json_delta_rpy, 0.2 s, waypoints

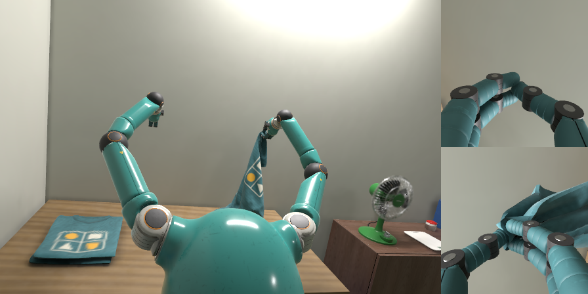R 731 -320 496, 88 0 -48, -48 0 -88, 0, tips 0 -14 144, 12 -1 145, -12 -1 144. L 744 260 494, 88 -1 -48, 48 -4 88, 0, tips 0 5 144, 12 -3 145, -12 -2 146. Base. Camera -677 250 669, 96 -23 -18, -21 -97 14

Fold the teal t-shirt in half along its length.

{"right": {"position": {"x": 10.5, "y": 0.2, "z": 2.1}, "rotation": {"roll": -0.3, "pitch": -0.6, "yaw": -0.5}, "thumb": {"thumb_x": 0.0, "thumb_y": 18.0, "thumb_z": -8.7}, "index": {"index_x": 0.0, "index_y": -14.1, "index_z": -7.8}, "middle": {"middle_x": 0.0, "middle_y": -11.6, "middle_z": -6.2}}, "left": {"position": {"x": 2.9, "y": 4.1, "z": 3.1}, "rotation": {"roll": -1.4, "pitch": -0.5, "yaw": 1.0}, "thumb": {"thumb_x": 0.0, "thumb_y": -13.0, "thumb_z": -7.0}, "index": {"index_x": 0.0, "index_y": 11.0, "index_z": -5.0}, "middle": {"middle_x": 0.0, "middle_y": 11.0, "middle_z": -5.0}}, "base": {"forward": 0.0, "left": 0.1, "turn_left": 0.0}}
